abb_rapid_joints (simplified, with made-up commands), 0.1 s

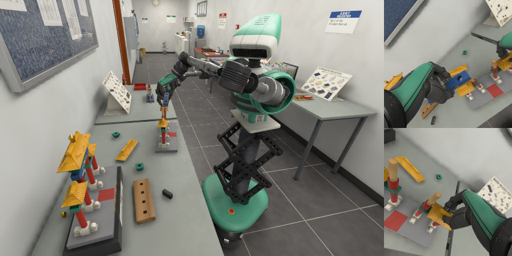R joints 60 67 -54 123 48 -77 57, 501 -242 190, 3 0 -100, 100 -9 3, 7, tips 15 36 124, 24 58 125, 6 58 125, -10 43 56, -22 42 51. L joints 120 25 -97 102 77 -75 71, 503 -27 323, 0 0 -100, -99 16 0, 19, tips 15 -30 124, 23 -64 125, 6 -64 125, -10 -43 56, -22 -41 51. Torso joints 263. Base. Camera 584 909 672, -21 -84 -50, -98 22 3
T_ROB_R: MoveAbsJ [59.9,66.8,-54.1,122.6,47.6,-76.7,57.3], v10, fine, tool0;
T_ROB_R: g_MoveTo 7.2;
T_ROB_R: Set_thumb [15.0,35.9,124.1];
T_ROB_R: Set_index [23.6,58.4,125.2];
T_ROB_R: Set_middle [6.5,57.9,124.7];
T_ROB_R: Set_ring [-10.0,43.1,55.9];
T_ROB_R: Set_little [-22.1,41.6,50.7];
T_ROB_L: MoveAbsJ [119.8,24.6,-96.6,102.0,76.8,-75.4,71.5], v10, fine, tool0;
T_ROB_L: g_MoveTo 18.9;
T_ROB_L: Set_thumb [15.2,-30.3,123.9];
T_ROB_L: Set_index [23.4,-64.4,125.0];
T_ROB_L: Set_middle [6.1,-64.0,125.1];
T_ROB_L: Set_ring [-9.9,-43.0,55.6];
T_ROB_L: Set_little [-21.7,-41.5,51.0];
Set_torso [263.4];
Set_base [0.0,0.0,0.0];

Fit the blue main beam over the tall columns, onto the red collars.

T_ROB_R: MoveAbsJ [59.8,66.8,-54.1,122.6,47.5,-76.6,57.3], v10, fine, tool0;
T_ROB_R: g_MoveTo 8.2;
T_ROB_R: Set_thumb [15.0,35.1,124.0];
T_ROB_R: Set_index [23.6,59.4,125.2];
T_ROB_R: Set_middle [6.5,58.9,124.7];
T_ROB_R: Set_ring [-10.2,42.6,55.7];
T_ROB_R: Set_little [-21.6,41.7,51.0];
T_ROB_L: MoveAbsJ [119.8,24.6,-96.6,102.0,76.8,-75.4,71.4], v10, fine, tool0;
T_ROB_L: g_MoveTo 4.4;
T_ROB_L: Set_thumb [16.7,-47.4,118.8];
T_ROB_L: Set_index [22.4,-56.2,122.1];
T_ROB_L: Set_middle [5.6,-54.6,120.9];
T_ROB_L: Set_ring [-10.0,-42.8,55.5];
T_ROB_L: Set_little [-21.1,-40.6,51.8];
Set_base [0.1,0.0,0.0];
